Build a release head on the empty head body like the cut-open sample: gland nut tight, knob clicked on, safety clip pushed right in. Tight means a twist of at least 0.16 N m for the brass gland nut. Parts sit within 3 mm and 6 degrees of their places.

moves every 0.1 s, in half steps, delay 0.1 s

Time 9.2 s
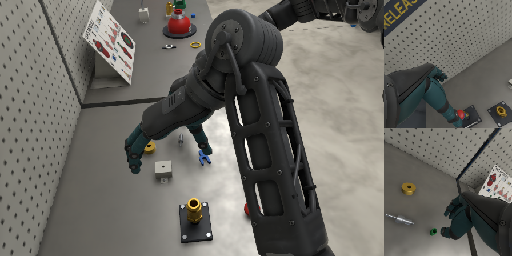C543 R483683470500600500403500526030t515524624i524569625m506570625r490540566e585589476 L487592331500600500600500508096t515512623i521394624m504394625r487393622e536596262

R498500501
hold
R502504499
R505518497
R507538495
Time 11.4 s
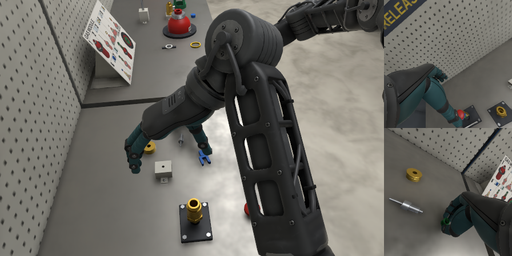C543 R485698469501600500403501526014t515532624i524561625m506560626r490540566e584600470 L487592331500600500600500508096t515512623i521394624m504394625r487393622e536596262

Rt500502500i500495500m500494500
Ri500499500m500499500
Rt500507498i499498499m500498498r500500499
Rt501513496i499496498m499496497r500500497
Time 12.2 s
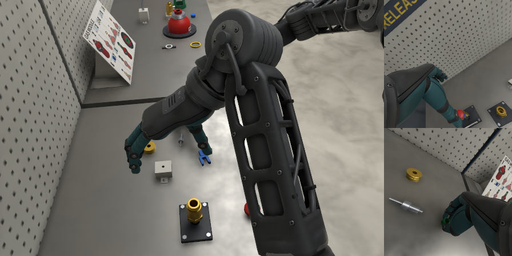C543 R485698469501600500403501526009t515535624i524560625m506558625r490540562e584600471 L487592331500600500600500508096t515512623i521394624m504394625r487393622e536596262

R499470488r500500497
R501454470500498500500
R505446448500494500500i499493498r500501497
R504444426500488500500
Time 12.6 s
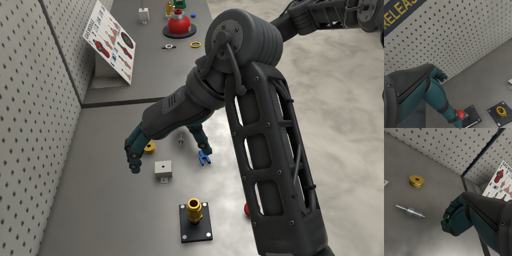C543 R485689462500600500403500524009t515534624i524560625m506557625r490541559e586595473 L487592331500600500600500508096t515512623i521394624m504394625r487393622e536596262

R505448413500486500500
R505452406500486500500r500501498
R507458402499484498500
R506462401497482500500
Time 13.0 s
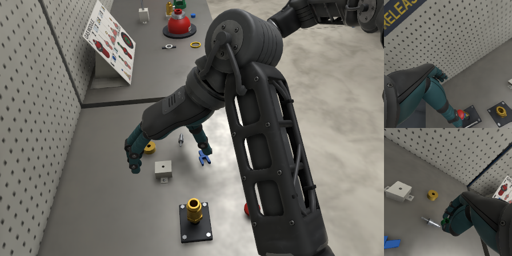C543 R487679443500600501401500513009t515534624i524560625m506557625r490542556e586592475 L487592331500600500600500508096t515512623i521394624m504394625r487393622e536596262

R506466398498482501500
R506468398500484500500
R506470398500484500500
R506472398499482498500
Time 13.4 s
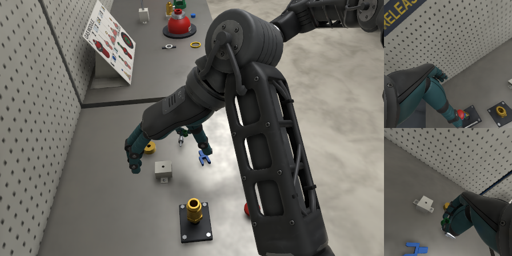C543 R488672421500600500400500501009t515534624i524560625m506557625r490542556e584597472 L487592331500600500600500508096t515512623i521394624m504394625r487393622e536596262

R506476398499482498500
R506478398500482500500
R508478397500482500500
R507482395500482500500
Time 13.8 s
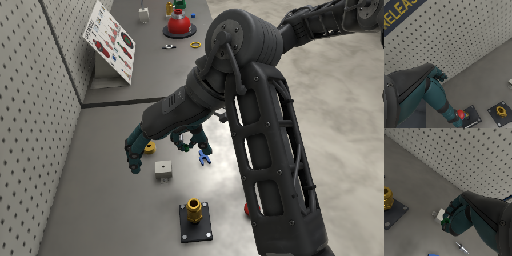C543 R490666399500600500401500488009t515534624i524560625m506557625r490542556e579607465 L487592331500600500600500508096t515512623i521394624m504394625r487393622e536596262

R505484396500482500500
R507486395499482498500e461542452
R507490395500484500500e460538447
R506496398500484500500
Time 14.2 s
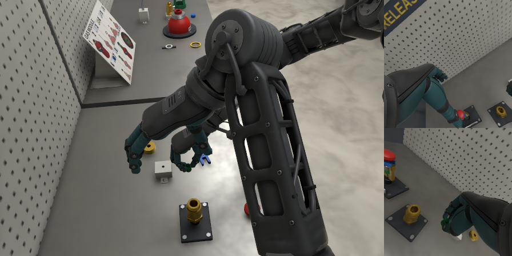C543 R491663376500600500403500475009t515534624i524560625m506557625r490542556e571616455 L487592331500600500600500508096t515512623i521394624m504394625r487393622e536596262

R507504405498486501500
R505516431498490501500
R503522456500494500500
R501516480
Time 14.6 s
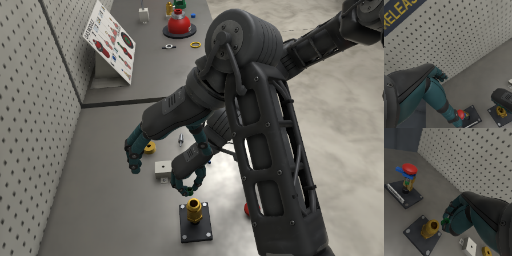C543 R492666360500600500406500467009t515534624i524560625m506557625r490542556e566622445 L487592331500600500600500508096t515512623i521394624m504394625r487393622e536596262

hold
hold
hold
hold
Rt502513496i498492497r500501500
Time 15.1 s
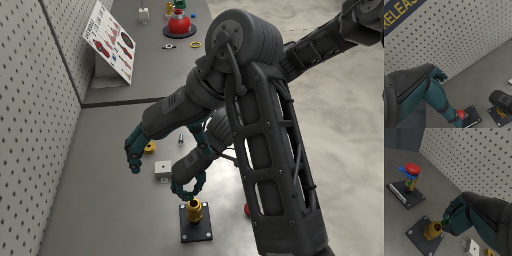C543 R492667360500600500406500467009t515534624i524560625m506557625r490542556e566623444 L487592331500600500600500508096t515512623i521394624m504394625r487393622e536596262

R504506499
R510516498
R512522496
R508524497
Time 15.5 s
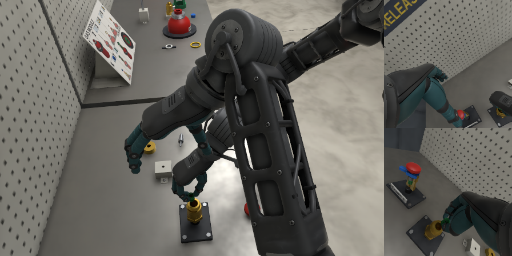C543 R494669359500600500406500467009t516534624i524559625m506557625r490543556e568624444 L487592331500600500600500508096t515512623i521394624m504394625r487393622e536596262

R503522498
R502520499
R500512500t501507498i499496499m500497499
Rt500501500i500499500m500499500
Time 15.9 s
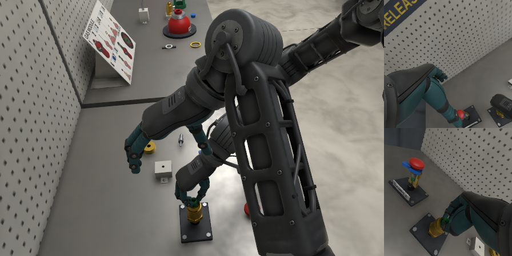C543 R494673359500600500406500467009t516534624i524559625m506557625r490543556e569625443 L487592331500600500600500508096t515512623i521394624m504394625r487393622e536596262

R500502500t500498500i500502500m500502500
Rt500496500i500504500m500505500
Rt500492500i500509500m500512500r500499502
Rt500492500i500511500m500512500r500499505
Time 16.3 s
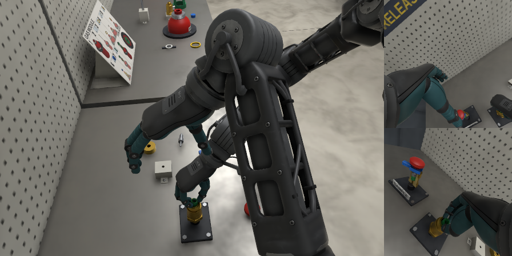C543 R494673359500600500406500467015t516530624i523561625m506560625r490543556e569625443 L487592331500600500600500508096t515512623i521394624m504394625r487393622e536596262

Rt500496500i500510500m500511500r500499505
Ri500503500r500499506
Ri500498501m500499501r500499505
Rr500499504
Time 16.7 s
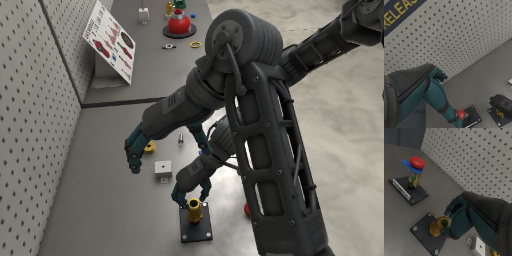C543 R494674359500600500406500467032t515525624i524571625m506573625r490541563e569625443 L487592331500600500600500508096t515512623i521394624m504394625r487393622e536596262

Ri500498500m500496500
hold
hold
R499486508
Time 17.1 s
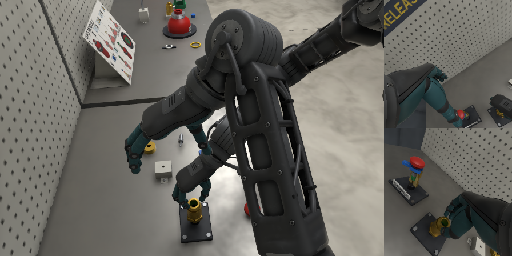C543 R494674359500600500406500467029t516525624i524568625m506568625r490540566e569625443 L487592331500600500600500508096t515512623i521394624m504394625r487393622e536596262

R496472522
R494468551498504501500
R491474575497508500500
R491482595496510498500
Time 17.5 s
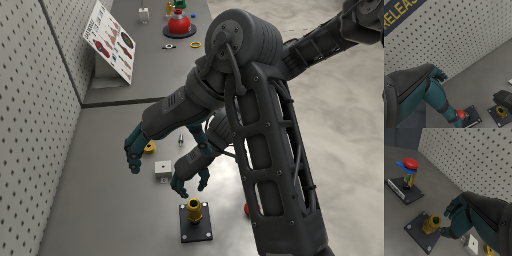C543 R493668369500600499405500470029t516525624i524568625m506568625r490540566e571620451 L487592331500600500600500508096t515512623i521394624m504394625r487393622e536596262

R488488604496512498500e527444569
R487496610497512500500
R485500611497512500500
R487506610496512498500
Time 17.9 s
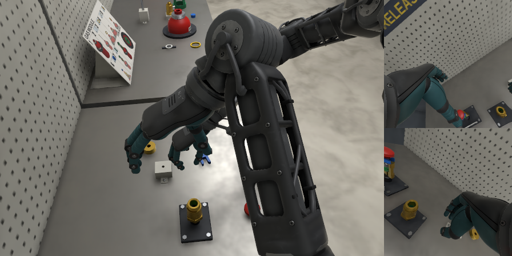C543 R490667392501600496402500478029t516525624i524568625m506568625r490540566e577608464 L487592331500600500600500508096t515512623i521394624m504394625r487393622e536596262

R487508610496512498500
R487512610497514500500
R487516610496514501500
R485520608496512501500
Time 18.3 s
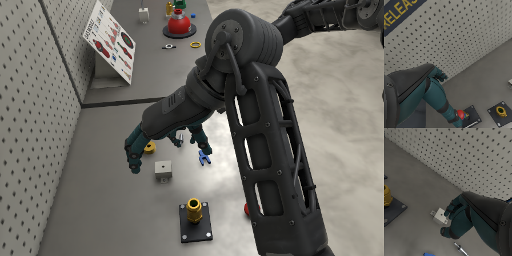C543 R487669415501600493401500488029t516525624i524568625m506568625r490540566e582596472 L487592331500600500600500508096t515512623i521394624m504394625r487393622e536596262

R485520608497512500500
R487526607497512500500
R488532604497512500500
R488540598497512500500
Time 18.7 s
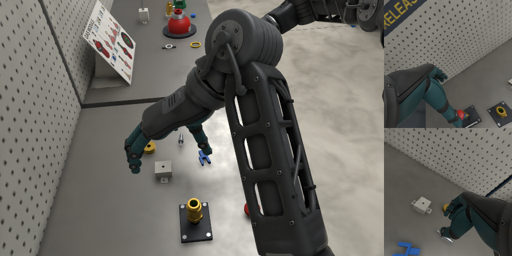C543 R484675438501600491400501497029t516525624i524568625m506568625r490540566e584589475 L487592331500600500600500508096t515512623i521394624m504394625r487393622e536596262

R489544588498510501500
R492546562498506501500
R497542534500504500500
R499526513
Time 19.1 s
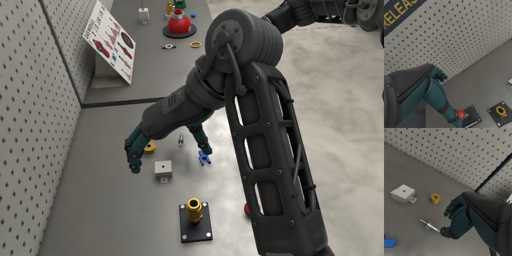C543 R483684452500599489400500502029t516525624i524568625m506568625r490540566e584592474 L487592331500600500600500508096t515512623i521394624m504394625r487393622e536596262

R498508504
R498500501
hold
R500504497
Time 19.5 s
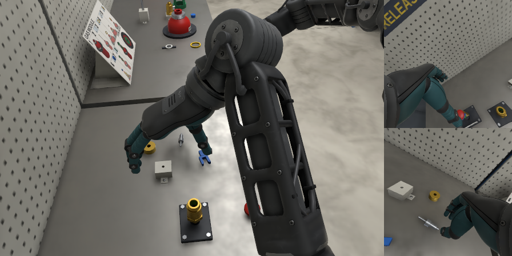C543 R482685452500599490400500502029t516525624i524568625m506568625r490540566e584593474 L487592331500600500600500508096t515512623i521394624m504394625r487393622e536596262

R498518494
R499536488
R499548484
R499550484
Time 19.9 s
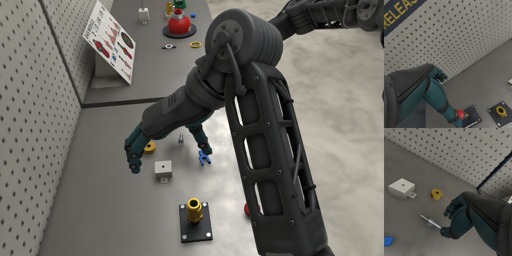C543 R482692450500599489400500502029t516525624i524568625m506568625r490540566e583598471 L487592331500600500600500508096t515512623i521394624m504394625r487393622e536596262

R499542488
R501532492
R499522496
R499516496
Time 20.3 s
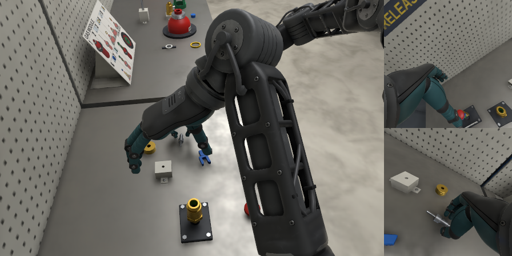C543 R482699448500599490400500502029t516525624i524568625m506568625r490540566e582604468 L487592331500600500600500508096t515512623i521394624m504394625r487393622e536596262

hold
R500504500
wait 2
Rt499501500m500501501
Rt499505500i500495500m500496501
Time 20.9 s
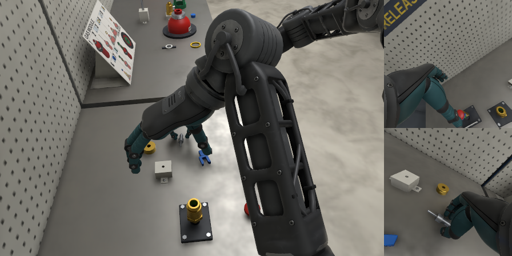C543 R482700448500599490400500502028t515525624i524568625m506567625r490540566e582605467 L487592331500600500600500508096t515512623i521394624m504394625r487393622e536596262

hold
Rt500505500i500495500m500495500
Rt500505500i500495500m500495500
Rt500504500i500495500m500495500
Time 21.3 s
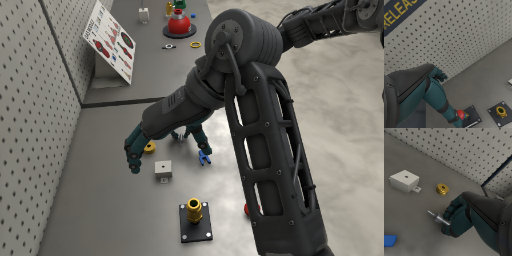C543 R482700448500599490400500502016t515531625i524562625m506562625r490540566e582605467 L487592331500600500600500508096t515512623i521394624m504394625r487393622e536596262

Rt500505500i500495500m500496500
Rt500505500i500495500m500495500
Rt500504498i500498499m500499499
Rt501513495i499494497m500495497r500500498
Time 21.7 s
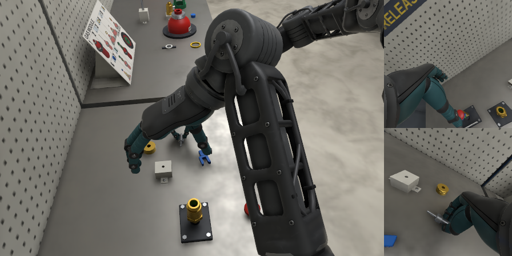C543 R481700448500599490400500502010t515533625i524558626m506559625r490540566e582605467 L487592331500600500600500508096t515512623i521394624m504394625r487393622e536596262

Rt502522492i498490496m499491496r500500497
Rt503523491i498489496m499490496
R502498499i498489496m499490496r500500497
R502486496t503522491i498488495m499489495r500500497
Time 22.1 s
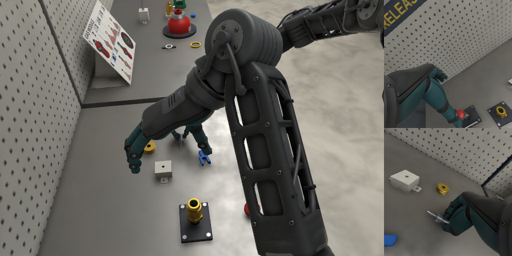C543 R482700448500599490400500502008t515535624i524558625m506559625r490540562e582605467 L487592331500600500600500508096t515512623i521394624m504394625r487393622e536596262

R501468492501500502500
R502448479508498501500t502515495i498492497m500493497r500501497e510472518
R506434459516494499500
R507430437526490499500t502516494i497492497m500493497r500501497
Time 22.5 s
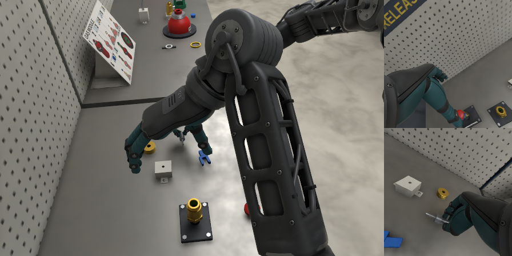C543 R483690443500600496400500500007t515535624i524558625m506558624r490541558e584600471 L487592331500600500600500508096t515512623i521394624m504394625r487393622e536596262

R509434423534486500500t502519493i498490496m500492496
R512440416541484503500t503521492i498489496m500491496r500501498
R512446413544484503500t503522492m500490496
R513454410545484505500t503522491i497489496r500501499
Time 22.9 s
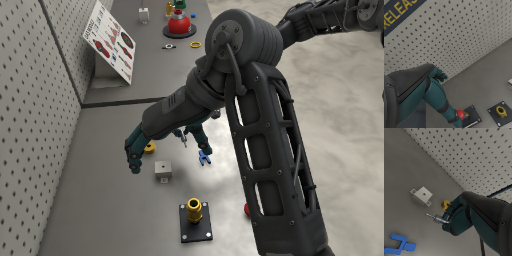C543 R485677427497597524401500489007t515536624i524558625m506558625r490542556e582603468 L487592331500600500600500508096t515512623i521394624m504394625r487393622e536596262

R513458410546484507500m499490495
R514464409546484507500
R514468409547484508500
R514470409549482510500
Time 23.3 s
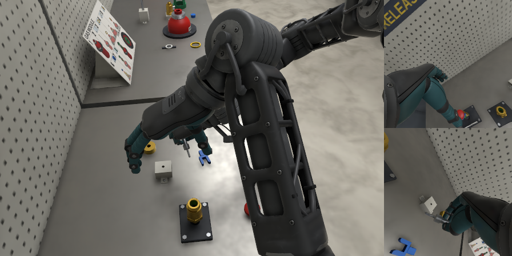C543 R488668409486583555403499476007t515536624i524558625m506558625r490543556e576615458 L487592331500600500600500508096t515512623i521394624m504394625r487393622e536596262

R514472412547482511500
R514476412546484514500e461540434
R516480411546484517500
R516484411546482517500t502521491i498488495
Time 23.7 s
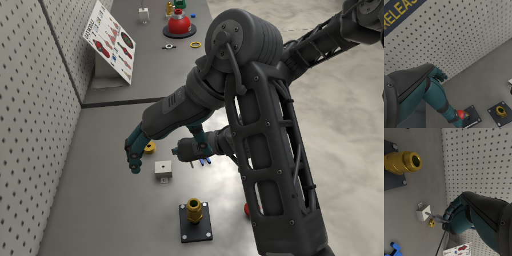C543 R490661390470557576407499464007t515536624i523558625m506558625r490543556e568624443 L487592331500600500600500508096t515512623i521394624m504394625r487393622e536596262

R517486412544482518500t501518493i498489496m500492496
R515488414544482521500t501515495i498491497m500493497
R513490415542482522500t501514495m500494497
R513498415542484522500e475514432
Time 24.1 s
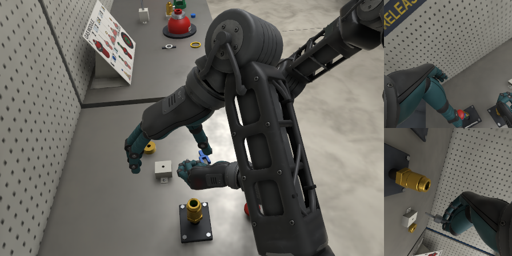C543 R493657372453525585413499451007t515535624i523558625m506558625r490543556e563630428 L487592331500600500600500508096t515512623i521394624m504394625r487393622e536596262

R514504419539484521500i499492497e476512434
R511512436529488517500t501516495i499491497m500493497
R507520458517492510500t501515495
R502514479508496504500i498492497
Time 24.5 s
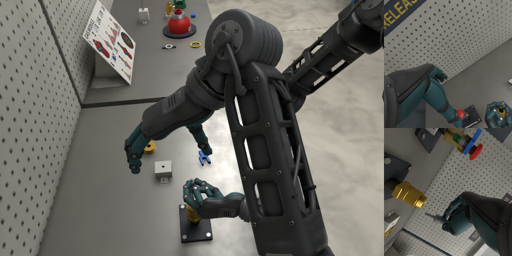C543 R495659358444499583417500444007t515535624i524557625m506558625r490543556e560632416 L487592331500600500600500508096t515512623i521394624m504394625r487393622e536596262

hold
hold
hold
hold
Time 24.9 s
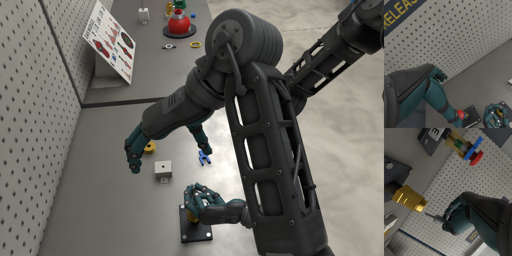C543 R495659357443498582418500443007t515535624i524557625m506558625r490543556e560633416 L487592331500600500600500508096t515512623i521394624m504394625r487393622e536596262

R497508500491500511500
R497514500484500519500
R499520498486500515500
R499524498491500509500
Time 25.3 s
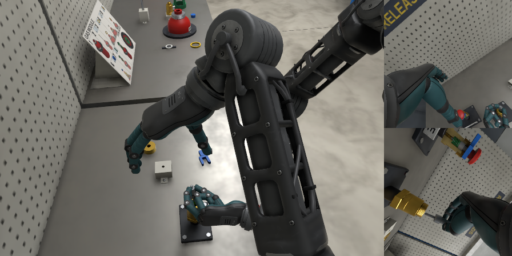C543 R495662357443500582418488444007t515535624i524557625m506558625r490543556e561633414 L487592331500600500600500508096t515512623i521394624m504394625r487393622e536596262

R499526498496500505500t501517494i498491497
R500522500t501520492i498490496m500491496
R500518500t502522491i498489495m500490495
R500514500
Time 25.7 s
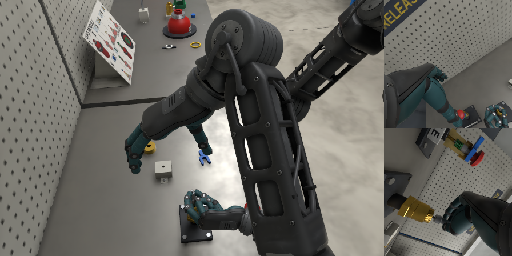C543 R495667357443500582419485444007t514536624i523557625m507558625r490543556e562634412 L487592331500600500600500508096t515512623i521394624m504394625r487393622e536596262

R500508500m499490495
Ri498489496
hold
hold
